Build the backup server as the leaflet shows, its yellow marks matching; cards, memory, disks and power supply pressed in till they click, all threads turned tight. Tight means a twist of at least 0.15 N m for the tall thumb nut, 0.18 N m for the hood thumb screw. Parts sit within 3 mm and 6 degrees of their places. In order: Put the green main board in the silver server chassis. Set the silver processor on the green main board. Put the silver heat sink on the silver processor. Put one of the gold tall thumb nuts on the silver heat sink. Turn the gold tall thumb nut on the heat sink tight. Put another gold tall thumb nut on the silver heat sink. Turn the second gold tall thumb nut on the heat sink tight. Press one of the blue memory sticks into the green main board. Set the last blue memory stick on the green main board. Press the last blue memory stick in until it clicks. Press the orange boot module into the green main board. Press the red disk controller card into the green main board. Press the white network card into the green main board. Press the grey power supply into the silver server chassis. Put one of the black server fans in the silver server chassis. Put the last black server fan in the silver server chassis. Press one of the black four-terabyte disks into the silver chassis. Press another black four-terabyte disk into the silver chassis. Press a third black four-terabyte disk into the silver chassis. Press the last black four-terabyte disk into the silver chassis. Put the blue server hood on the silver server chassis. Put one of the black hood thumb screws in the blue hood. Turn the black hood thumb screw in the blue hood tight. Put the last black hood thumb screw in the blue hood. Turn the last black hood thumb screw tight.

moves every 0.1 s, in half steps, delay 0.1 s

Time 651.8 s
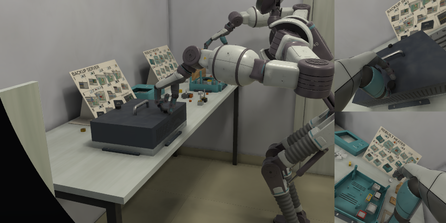C516 R584574851501600500408501539119t521472643i530644645m506645645e723513851 L496598601495600501599505485008t508460653i537420654m509445588e618555530

Lt511502499i490499500
Lt506495499i496506499
Lt502490499i499511499
Lt499490498i500511498
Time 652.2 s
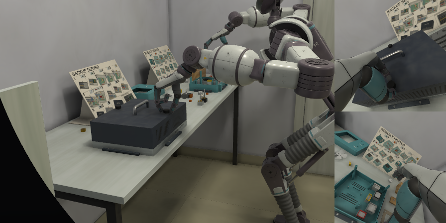C516 R584574851501600500408501539119t521472643i530644645m506645645e723513851 L496598601495600501599505485011t521463652i524419654m509445588e618555530

Li501509498
Lt498491498i503509498
Lt497490498i505509498
Lt495489498i506510498
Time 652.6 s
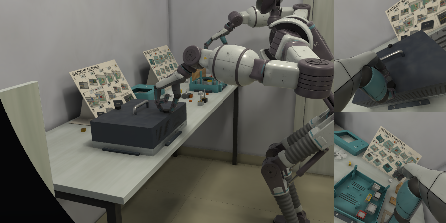C516 R584574851501600500408501539119t521472643i530644645m506645645e723513851 L496598601495600501599505485009t520462653i525420654m509445588e618555530

Lt494488498i506511497
Lt495487498i506512497
Lt496486499i504512498
Lt498486499i502512498
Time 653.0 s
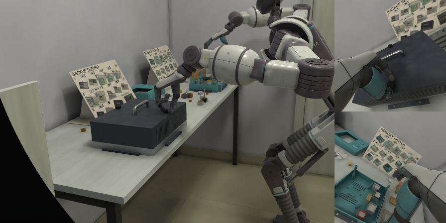C516 R584574851501600500408501539119t521472643i530644645m506645645e723513851 L496598602495600501599505485004t511459653i534423654m509445588e618555530

Lt496495500i503503500
Lt496498499i504500499
Lt496501499i505498499
Lt498503500i502497500
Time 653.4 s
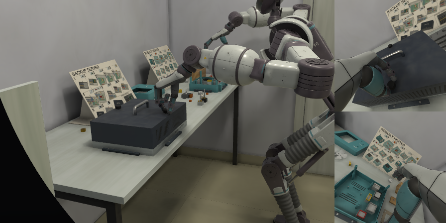C516 R584574851501600500408501539119t521472643i530644645m506645645e723513851 L496598601495600501599505485000t504455653i540426654m509445588e618555530

Lt505507500i496493500
Lt512509500i488491500
Lt516508500i484492500
Lt513504499i487497500
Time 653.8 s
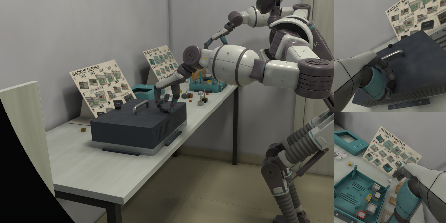C516 R584574851501600500408501539119t521472643i530644645m506645645e723513851 L496598601495600501599505485011t511462653i533418654m509445588e618555530

Lt508498499i494503500
Lt503492499i498509499
Lt502489499i501511499
Lt499490498i501510498
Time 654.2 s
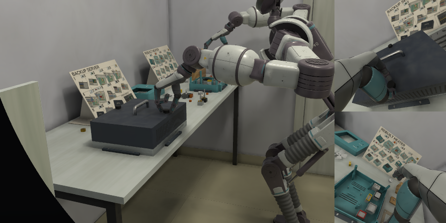C516 R584574851501600500408501539119t521472643i530644645m506645645e723513851 L496598601495600501599505485010t521462652i524419654m509445588e618555530

Lt498491498i502509498
Lt497490498i504509498
Lt495490498i505510498
Lt494488498i506511497
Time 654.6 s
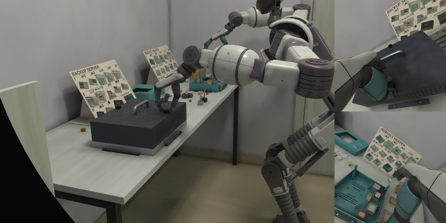C516 R584574851501600500408501539119t521472643i530644645m506645645e723513851 L496598601495600501599505485009t519462653i526420655m509445588e618555530

Lt495487498i506512497
Lt496487498i505512497
Lt498486499i503512498
Li501511498
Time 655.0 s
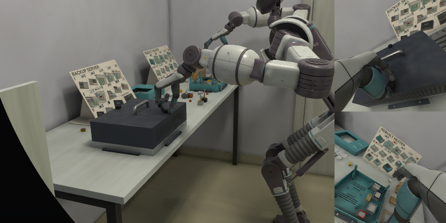C516 R584574851501600500408501539119t521472643i530644645m506645645e723513851 L496598602495600501599505485003t509458653i535424654m509445588e618555530

Lt496497500i503502500
Lt495500500i504498500
Lt496502500i504497500
Lt502505499i499494500
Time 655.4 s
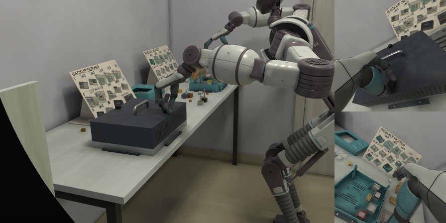C516 R584574851501600500408501539119t521472643i530644645m506645645e723513851 L496598601495600501599505485000t503456653i540426655m509445588e618555530

Lt510508499i492492500
Lt516510500i485491500
Lt515508500i485494500
Lt510501499i491500499
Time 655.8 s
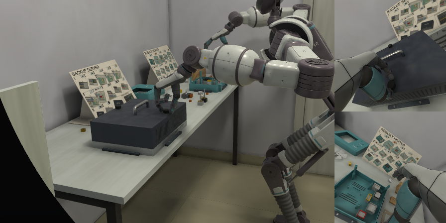C516 R584574851501600500408501539119t521472643i530644645m506645645e723513851 L496598601495600501599505485013t515464653i530416655m509445588e618555530

Lt505493499i497507499
Lt502489498i500511498
Lt499490498i501510498
hold
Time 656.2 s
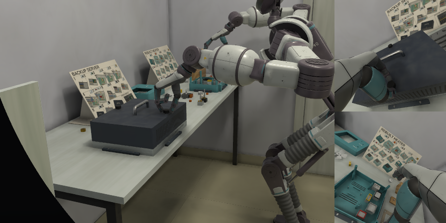C516 R584574851501600500408501539119t521472643i530644645m506645645e723513851 L496598601495600501599505485010t521462653i524419654m509445588e618555530

Lt497491498i503509498
Lt496490498i505510498
Lt495489498i506510498
Lt495488498i506511498
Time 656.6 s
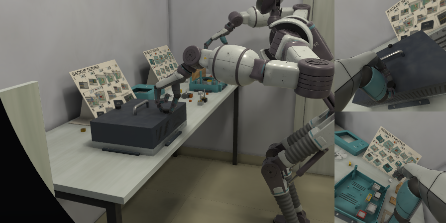C516 R584574851501600500408501539119t521472643i530644645m506645645e723513851 L496598601495600501599505485009t517461653i527420654m509445588e618555530

Lt495487499i505512498
Lt497486499i504512498
Lt498486499i502512498
Lt496496499i503503499
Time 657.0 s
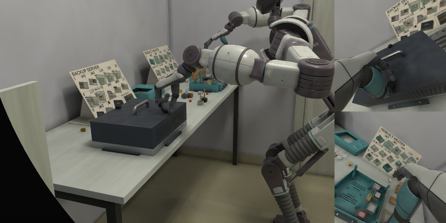C516 R584574851501600500408501539119t521472643i530644645m506645645e723513851 L496598602495600501599505485002t508457653i536425655m509445588e618555530

Lt495499499i504500499
Lt495501499i504498499
Lt499503500i501495500
Lt506508500i494492500
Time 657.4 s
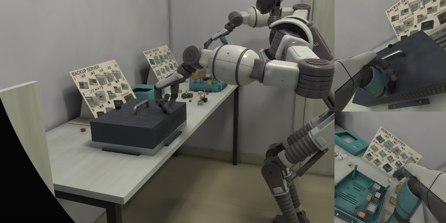C516 R584574851501600500408501539119t521472643i530644645m506645645e723513851 L496598601495600501599505485000t502456652i541426654m509445588e618555530

Lt514509500i487491500
Lt517508500i485493500
Lt513503499i489498500
Lt507496499i495504500
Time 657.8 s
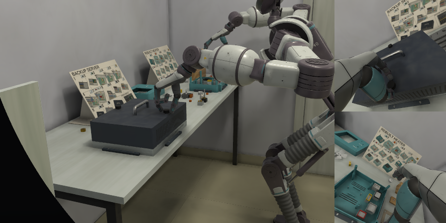C516 R584574851501600500408501539119t521472643i530644645m506645645e723513851 L496598601495600501599505485014t518465653i527416654m509445588e618555530

Lt503491499i499510499
Lt501489499i500511499
Lt499491498i501509498
Lt497491498i502509498
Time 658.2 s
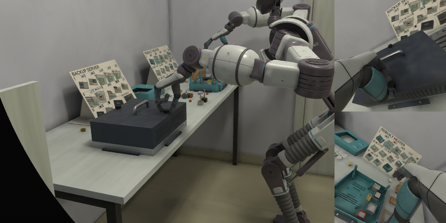C516 R584574851501600500408501539119t521472643i530644645m506645645e723513851 L496598601495600501599505485010t521462653i523419655m509445588e618555530

Lt496490498i504510498
Lt495489498i506510498
Lt494488498i506511497
Lt495487498i506512497
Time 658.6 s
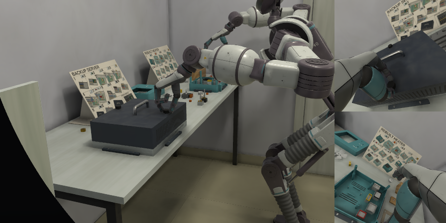C516 R584574851501600500408501539119t521472643i530644645m506645645e723513851 L496598602495600501599505485008t516461653i529421655m509445588e618555530

Lt496486498i504512497
Li503512498
Lt500487499i501511498
Lt496498500i504501500
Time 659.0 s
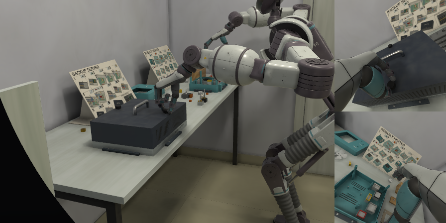C516 R584574851501600500408501539119t521472643i530644645m506645645e723513851 L496598602495600501599505485000t507456653i537426655m509445588e618555530

Lt495500500i505498500
Lt497502500i503496500
Lt503506500i497493500
Lt511509500i489491500
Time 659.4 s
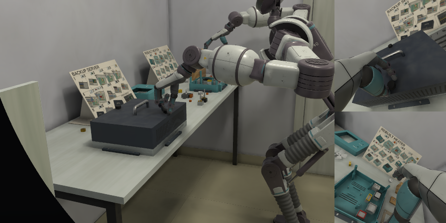C516 R584574851501600500408501539119t521472643i530644645m506645645e723513851 L496598601495600501599505485001t503456653i542425655m509445588e618555530

Lt516509500i484491500
Lt514505499i486496500
Lt509499499i492502499
Lt504493499i498508499
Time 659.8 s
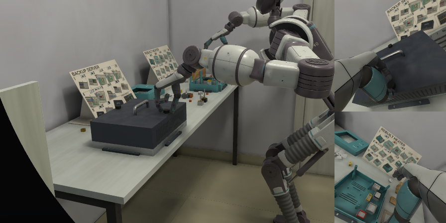C516 R584574851501600500408501539119t521472643i530644645m506645645e723513851 L496598601495600501599505485014t519465653i524416655m509445588e618555530

Lt502490498i501511498
Lt499490498i501510498
Li502509498
Lt497491498i503509498
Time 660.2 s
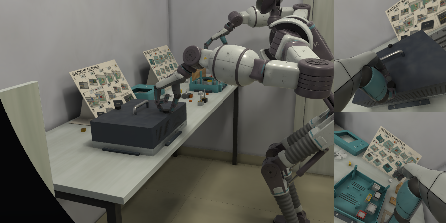C516 R584574851501600500408501539119t521472643i530644645m506645645e723513851 L496598601495600501599505485009t521462653i523420654m509445588e618555530

Lt496490498i505510498
Lt495489498i506511498
Lt495487498i507511498
Lt495486499i505512498
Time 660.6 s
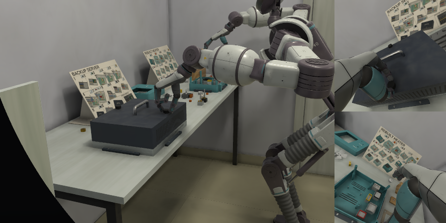C516 R584574851501600500408501539119t521472643i530644645m506645645e723513851 L496598601495600501599505485008t515461653i530421655m509445588e618555530

Lt497486499i504512498
Lt499487498i501512497
Lt496497499i503502499
Lt495500500i504499500
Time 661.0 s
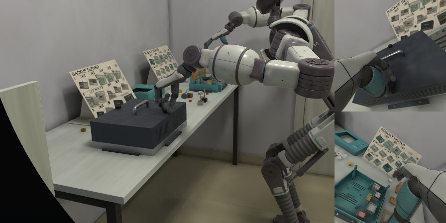C516 R584574851501600500408501539119t521472643i530644645m506645645e723513851 L496598602495600501599505485000t506455653i538427655m509445588e618555530

Lt496501500i504497500
Lt501504500i500495500
Lt508508500i493492500
Lt515510500i486491500
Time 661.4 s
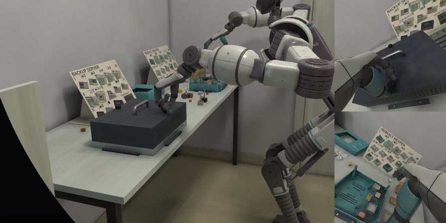C516 R584574851501600500408501539119t521472643i530644645m506645645e723513851 L496598601495600501599505485003t504457653i540423654m509445588e618555530

Lt516508500i485493500
Lt512502499i490499499
Lt506495499i496506499
Lt502490498i499511499
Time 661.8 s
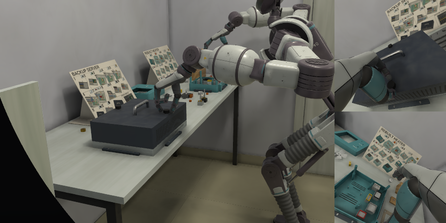C516 R584574851501600500408501539119t521472643i530644645m506645645e723513851 L496598601495600501599505485014t521465653i524416654m509445588e618555530

Lt499489498i501511499
hold
Lt497491498i503509498
Lt496490498i504509498
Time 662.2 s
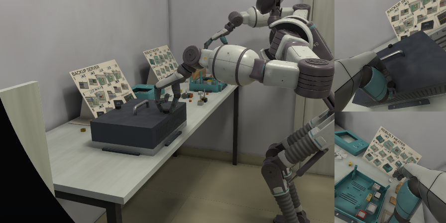C516 R584574851501600500408501539119t521472643i530644645m506645645e723513851 L496598602495600501599505485010t521462653i524420655m509445588e618555530

Lt495489498i506510497
Lt494488498i506511497
Lt495487498i506512497
Lt496486499i504512498
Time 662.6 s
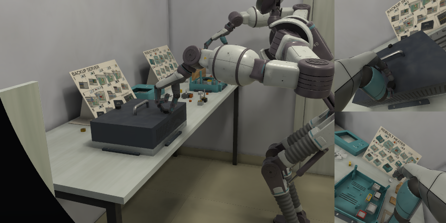C516 R584574851501600500408501539119t521472643i530644645m506645645e723513851 L496598602495600501599505485006t513460653i532422654m509445588e618555530

Lt498486499i502512498
Lt496495500i503503500
Lt496498500i504500500
Lt496501499i505498500
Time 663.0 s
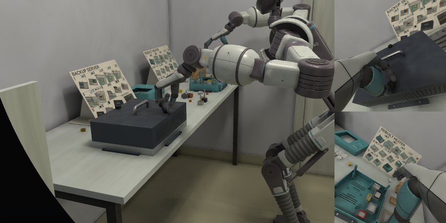C516 R584574851501600500408501539119t521472643i530644645m506645645e723513851 L496598602495600501599505485000t505456653i538427655m509445588e618555530

Lt498503499i502496500
Lt505507500i496493500
Lt512510500i488491500
Lt516509500i484492500
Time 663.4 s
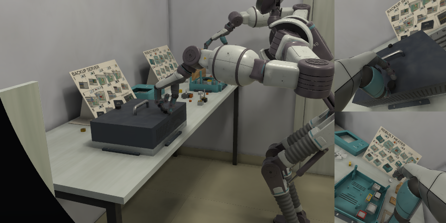C516 R584574851501600500408501539119t521472643i530644645m506645645e723513851 L496598601495600501599505485006t506459653i538421655m509445588e618555530

Lt513504499i487497499
Lt508497499i493503499
Lt504491499i499509499
Lt502489499i501511499
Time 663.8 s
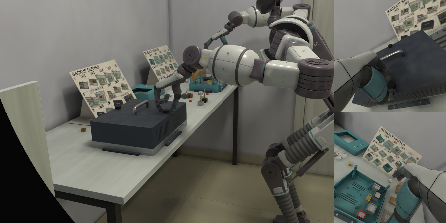C516 R584574851501600500408501539119t521472643i530644645m506645645e723513851 L496598601495600501599505485012t521464652i523418654m509445588e618555530

Lt499491498
Lt498491498i502509498
Lt497491498i504509498
Lt495490498i505510497
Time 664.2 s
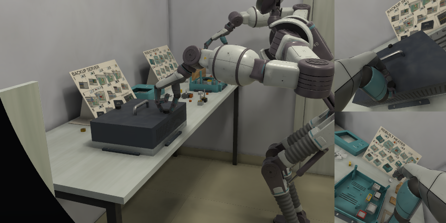C516 R584574851501600500408501539119t521472643i530644645m506645645e723513851 L496598601495600501599505485009t520462653i524420655m509445588e618555530

Lt495488498i506511497
Lt495487498i506511497
Lt496486499i505512498
Lt497486499i503512498
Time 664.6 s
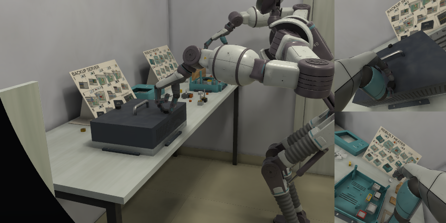C516 R584574851501600500408501539119t521472643i530644645m506645645e723513851 L496598601495600501599505485005t512459653i533422654m509445588e618555530

Lt499487498i501512498
Lt495496499i503502500
Lt494499499i505499500
Lt495500499i504497500
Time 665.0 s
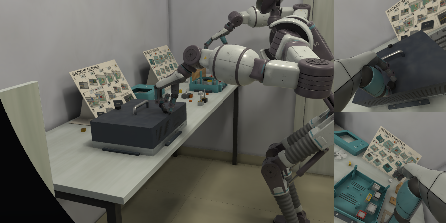C516 R584574851501600500408501539119t521472643i530644645m506645645e723513851 L496598602495600501599505486000t506456653i539427655m509445588e618555530

Lt501505499i499494499
Lt509509500i491491500
Lt516510500i485491500
Lt515507500i485494500
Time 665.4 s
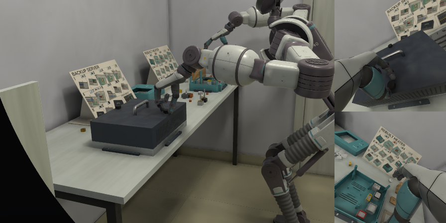C516 R584574851501600500408501539119t521472643i530644645m506645645e723513851 L496598601495600501599505485009t509461653i536419655m509445588e618555530

Lt510500499i491501499
Lt505493499i497507499
Lt502489498i500511498
Lt499490499i501510499
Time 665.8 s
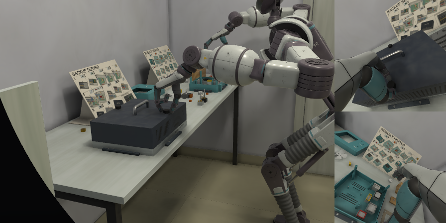C516 R584574851501600500408501539119t521472643i530644645m506645645e723513851 L496598601495600501599505485011t521463652i524419654m509445588e618555530

hold
Lt497491498i503509498
Lt496490498i505510498
Lt494489498i506511498
Lt493488498i506511498
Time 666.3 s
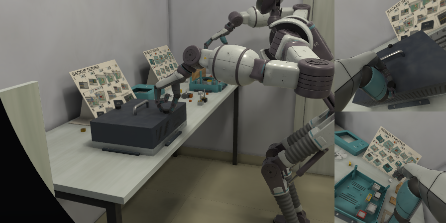C516 R584574851501600500408501539119t521472643i530644645m506645645e723513851 L496598601495600501599505485009t519462653i527420655m509445588e618555530

Lt493486498i506512497
Lt494486498i504512497
Lt495485497i502512497
Lt498488498i501508498
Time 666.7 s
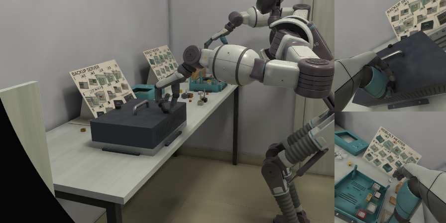C516 R584574851501600500408501539119t521472643i530644645m506645645e723513851 L496598602495600501599505486003t511459654i536425654m509445588e618555530

Lt497493498i502504499
Lt493497499i503499500
Lt492499499i503497500
Lt498503499i500494500
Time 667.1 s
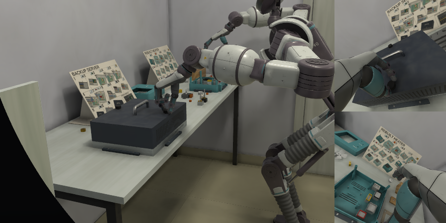C516 R584574851501600500408501539119t521472643i530644645m506645645e723513851 L496598601495600501599505486000t505456653i540426654m509445588e618555530

Lt507508499i493492500
Lt515509500i486491500
Lt516508500i485494500
Lt499499500i501501500
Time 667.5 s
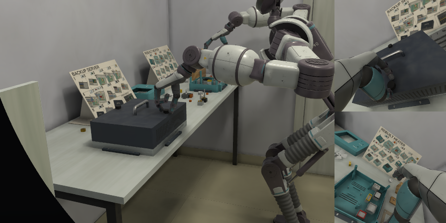C516 R584574851501600500408501539119t521472643i530644645m506645645e723513851 L496598601495600501599505485012t513463653i531417654m509445588e618555530

Lt503502500i496500500m500501504
Lt504503500i496500500m499501505
Lt507497500i492498500
Li497502500
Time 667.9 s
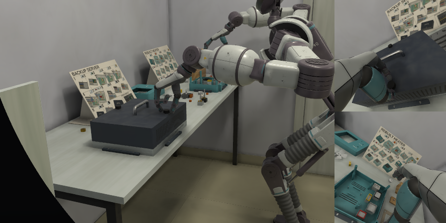C516 R584574851501600500408501539119t521472643i530644645m506645645e723513851 L496598601495600501599505485015t519466653i524416654m508446592e618555530

Lt501495500i499503500
Lt500501500i500504500
Li500504500
Lt501491498i501508498m500500499
Lt503477493i503520493m501500496
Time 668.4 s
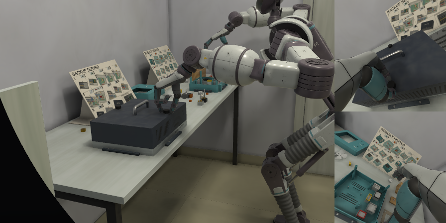C516 R584574851501600500408501539119t521472643i530644645m506645645e723513851 L496598601495600501599505485012t521464653i523418655m508446593e618555530

Lt504466487i505530488
Lt504466487i505530488m500500496
Li505530488m500500496
Lm500500496
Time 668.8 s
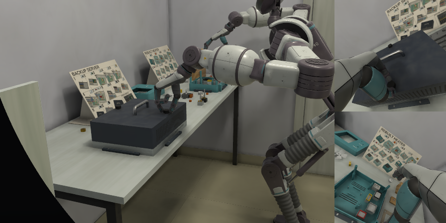C516 R584574851501600500408501539119t521472643i530644645m506645645e723513851 L496598601495600501599505485007t520461653i523420654m509446589e618555530

L500500500500512500500m500500496e504510500
L500500500500526500500m500500496
L500498500500536500500
L500498500500538500500m500500496
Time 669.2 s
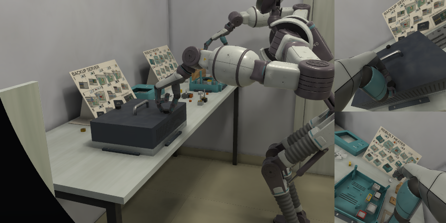C516 R584574851501600500408501539119t521472643i530644645m506645645e723513851 L496598601496600501597505477007t521461653i523420654m509446584e619556530

L500498500502538501500
L499498502502538501500e494504501
L499500502500538500500t502468487i506531488m500499498
L499498502501538498500
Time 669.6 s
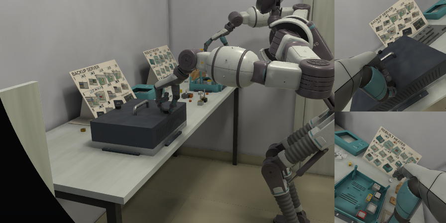C516 R584574851501600500408501539119t521472643i530644645m506645645e723513851 L496598601496600503587505452007t523460653i523420654m509446580e619556530

L501498503501538498500
L502500504501538498500e479504503
L502500504500538500500
L501500506500540500500
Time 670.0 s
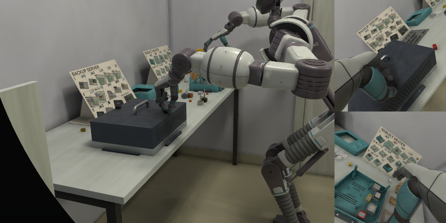C516 R584574851501600500408501539119t521472643i530644645m506645645e723513851 L495598601497600504572505431007t523460653i529420655m509445578e615556530

L500500504501538498500
L499500502501538498500
L497500501500538500500
L497500501498538499500e460496508
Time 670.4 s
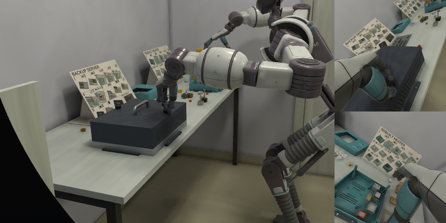C516 R584574851501600500408501539119t521472643i530644645m506645645e723513851 L496598601498600505551505414006t523460653i530422654m509445578e610555531

L497500501499538497500
L494498501501538498500
L493500500500538500500
L494500501498538499500
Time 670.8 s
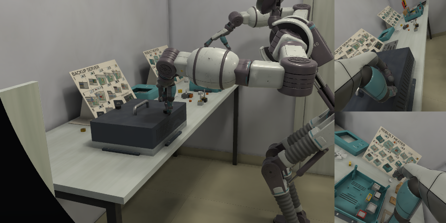C516 R584574851501600500408501539119t521472643i530644645m506645645e723513851 L496598601499600506526506404005t525459652i530424654m509445578e603553533

L493500500498538499500
L490498501498538499500
L492498502498526499500
hold
